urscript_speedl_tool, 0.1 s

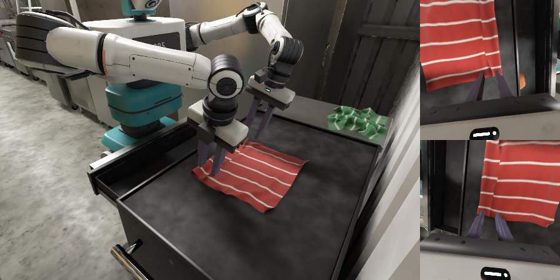R -3 371 471, -12 96 23, 76 24 -60, 32. L 137 371 648, -25 97 6, -76 -24 60, 32. Base. Camera 1382, 0 53 85, 100 0 0

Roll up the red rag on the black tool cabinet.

speedl(in_tool([0.049, -0.071, -0.003, -0.44, 0.16, -0.04]), a=5) # right
rq_move(186) # right
speedl(in_tool([0.043, 0.071, 0.003, 0.43, 0.13, 0.10]), a=5) # left
rq_move(188) # left
set_base([0.000, 0.000, 0.00])
